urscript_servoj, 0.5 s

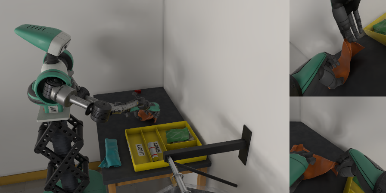R joints 72 37 -90 81 52 -30 51, 607 -62 88, 9 30 -95, 95 26 17, 0, tips 16 49 122, 22 58 127, 5 43 124, -13 47 122, -28 49 109. L joints 21 3 -46 82 -47 -65 74, 557 27 29, 48 14 -87, -84 -23 -50, 41, tips 15 -19 124, 21 -74 125, 4 -75 125, -13 -75 122, -27 -77 109. Torso joints 345. Base. Camera 246 -1619 1069, 17 87 -47, 98 -20 -3
servoj([1.2496, 0.6379, -1.5698, 1.4198, 0.9038, -0.5186, 0.8937]) # right
rq_move(255) # right
set_thumb([0.016, 0.049, 0.122]) # right
set_index([0.022, 0.058, 0.127]) # right
set_middle([0.005, 0.043, 0.124]) # right
set_ring([-0.013, 0.047, 0.122]) # right
set_little([-0.028, 0.049, 0.109]) # right
servoj([0.3621, 0.0565, -0.8053, 1.4333, -0.8248, -1.1293, 1.2930]) # left
rq_move(147) # left
set_thumb([0.015, -0.019, 0.124]) # left
set_index([0.021, -0.074, 0.125]) # left
set_middle([0.004, -0.075, 0.125]) # left
set_ring([-0.013, -0.075, 0.122]) # left
set_little([-0.027, -0.077, 0.109]) # left
set_torso([0.345])
set_base([0.000, 0.000, 0.0000])

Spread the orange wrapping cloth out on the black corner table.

servoj([1.2501, 0.6362, -1.5705, 1.4163, 0.9073, -0.5173, 0.8906]) # right
set_thumb([0.016, 0.054, 0.120]) # right
set_index([0.021, 0.049, 0.123]) # right
set_middle([0.005, 0.043, 0.123]) # right
set_ring([-0.013, 0.048, 0.122]) # right
servoj([0.3629, 0.0549, -0.8059, 1.4180, -0.8304, -1.1204, 1.3042]) # left
rq_move(146) # left
set_index([0.021, -0.075, 0.125]) # left
set_base([0.000, 0.000, 0.0001])
